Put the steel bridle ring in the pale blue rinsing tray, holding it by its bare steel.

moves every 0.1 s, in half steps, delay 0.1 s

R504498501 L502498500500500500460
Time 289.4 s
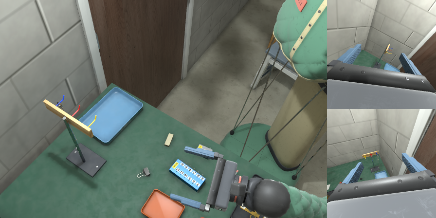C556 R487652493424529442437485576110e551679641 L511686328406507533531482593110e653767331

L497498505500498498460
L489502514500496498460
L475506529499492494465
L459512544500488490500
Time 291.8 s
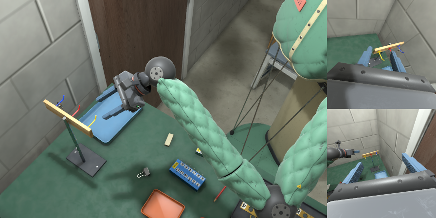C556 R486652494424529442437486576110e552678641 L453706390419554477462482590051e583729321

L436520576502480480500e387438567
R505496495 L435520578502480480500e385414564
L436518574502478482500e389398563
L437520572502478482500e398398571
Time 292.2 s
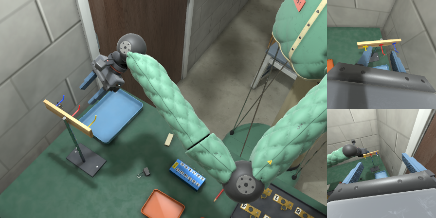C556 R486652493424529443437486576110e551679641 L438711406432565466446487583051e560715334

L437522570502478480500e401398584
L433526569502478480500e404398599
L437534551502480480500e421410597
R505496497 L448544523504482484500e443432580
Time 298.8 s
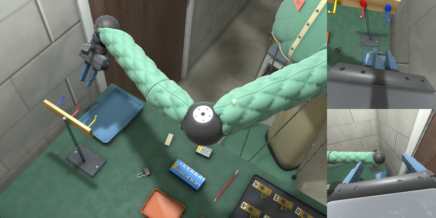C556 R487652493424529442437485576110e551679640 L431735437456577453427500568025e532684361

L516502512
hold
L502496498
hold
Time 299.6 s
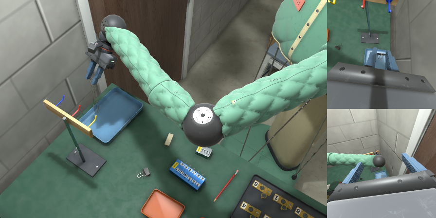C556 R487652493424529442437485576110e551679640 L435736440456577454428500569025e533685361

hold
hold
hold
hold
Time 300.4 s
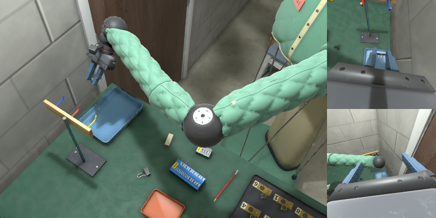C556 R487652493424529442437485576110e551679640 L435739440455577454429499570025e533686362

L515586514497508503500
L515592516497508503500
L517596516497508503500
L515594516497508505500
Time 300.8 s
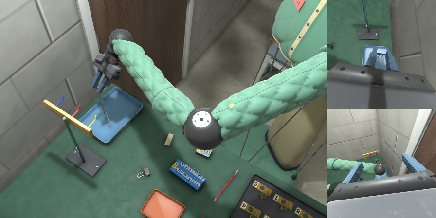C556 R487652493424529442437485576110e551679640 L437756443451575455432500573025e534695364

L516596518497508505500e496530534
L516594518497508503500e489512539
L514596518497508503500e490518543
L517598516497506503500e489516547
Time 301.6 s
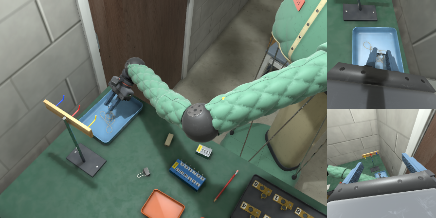C556 R486652493424529442437485576110e551679640 L443797451442569457440500580025e533704376

L518542520500504500500
L518532518500502502500
L515524516500502502500
L513522513
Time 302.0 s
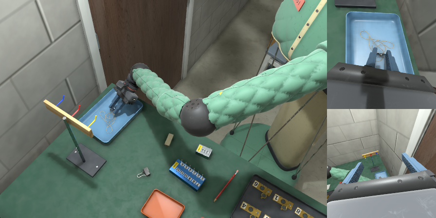C556 R487652493424529442437485576110e550679640 L445807455441568458442500581025e533707381

L508512508
hold
hold
hold
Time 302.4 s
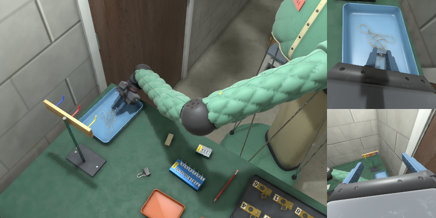C556 R487652493424529442437485576110e550679640 L447811457440568458443500582025e533709383

hold
hold
hold
L502496498500500500527
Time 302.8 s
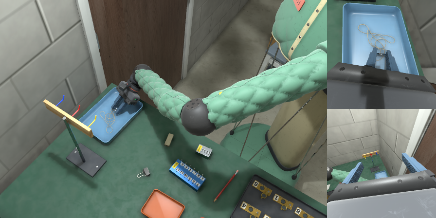C556 R487652493424529442437485576110e550679640 L447811457440568458443500582025e533709383

hold
hold
hold
hold
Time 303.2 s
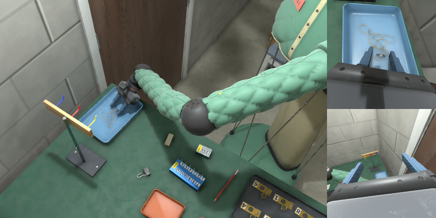C556 R487652493424529442437485576110e550679640 L447811457440568458443500582052e533709383

hold
L504494499
L506484501
L511468505500500500540
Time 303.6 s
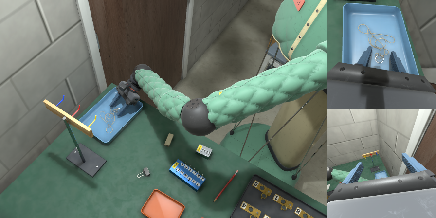C556 R487652493424529442437485576110e550679640 L447810457440568458443500582052e533709383

L518442510500500498540
L526420514502502498540e489460487
L531404519503506495536
L534398520506508491500
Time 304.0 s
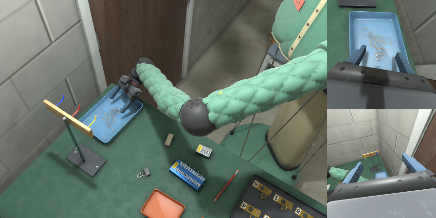C556 R486652493424529442437486576110e550679640 L450800459440569459443500582092e532703380

L533404520507510489500
L527418516506508491500e494458482
L520438513504506493500
L514460509
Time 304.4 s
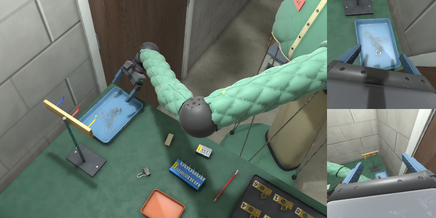C556 R487652493424529442437485576110e550679640 L456781463442574466448500586109e530692372

L507480504500502498500
hold
hold
L503498497
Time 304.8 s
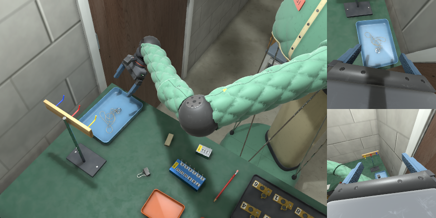C556 R486652493424529442437486576110e551679640 L458776465443576467450500587109e530689371

hold
hold
hold
hold
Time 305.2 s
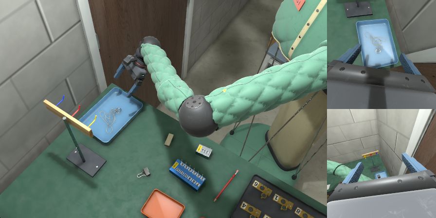C556 R487652493424529442437485576110e550679640 L458776464443576467450500587109e530689371

hold
hold
hold
hold
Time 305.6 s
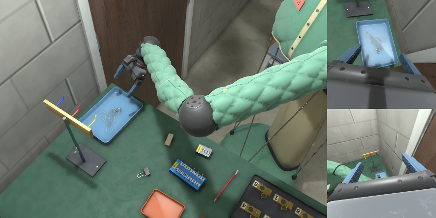C556 R487652493424529442437485576110e551679640 L458776464443576467450500587109e530689371

done
